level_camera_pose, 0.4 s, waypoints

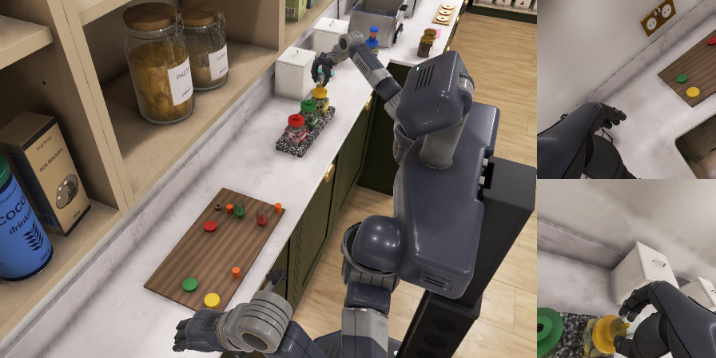R 205 874 1503, -1 100 2, -58 -3 82, 25, tips 14 27 124, 23 67 125, 6 68 124, -10 43 56, -22 42 51. L -101 788 383, 0 100 0, 90 0 -44, 96, tips 15 12 123, 21 -106 124, 4 -106 125, -13 -107 122, -28 -104 102. Base. Camera 1047, 0 68 73, 100 0 0
R551718626499600502442497582025t500500500i500500500m500500500r500500500l500500500 L475697346500600500590500456096t500500500i500500500m500500500r500500500l500500500 B500500500

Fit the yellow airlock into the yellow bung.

R551723626500600500442499582011t504527490i499487496m500486495
